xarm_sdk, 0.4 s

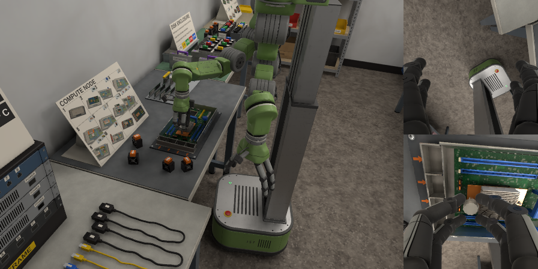R 399 202 74, 0 0 -100, -11 -99 0, 13, tips 18 -14 146, 18 15 146, -18 15 146, -18 -15 146. L 115 607 179, 0 0 -100, 81 -58 0, 126, tips 18 74 147, 18 -74 147, -18 -74 147, -18 74 147. Base. Camera 197 1362 863, 8 -81 -58, -99 -13 4
right.set_servo_cartesian([399.4, 202.0, 74.0, -179.9, 0.2, -6.2])
right.set_gripper_position(89)
right.move_thumb(18.5, -14.4, 146.2)
right.move_index(18.4, 14.8, 146.4)
right.move_middle(-18.4, 14.6, 146.2)
right.move_ring(-18.4, -15.3, 146.1)
left.set_servo_cartesian([114.8, 607.1, 179.2, 179.8, 0.0, 54.4])
left.set_gripper_position(850)
left.move_thumb(18.4, 74.0, 146.6)
left.move_index(18.4, -74.1, 146.5)
left.move_middle(-18.4, -74.1, 146.5)
left.move_ring(-18.4, 74.1, 146.5)
base.move(0.0, 0.0, 0.0)

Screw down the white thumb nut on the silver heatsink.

right.set_servo_cartesian([399.8, 202.5, 73.9, -179.7, -0.1, 40.7])
right.set_gripper_position(0)
right.move_thumb(18.5, -4.5, 142.4)
right.move_index(18.4, 1.0, 139.9)
right.move_middle(-18.4, 1.0, 139.9)
right.move_ring(-18.4, -1.1, 140.2)
left.set_servo_cartesian([114.7, 607.4, 179.1, 179.8, 0.0, 54.4])
base.move(-0.2, -0.1, 0.0)
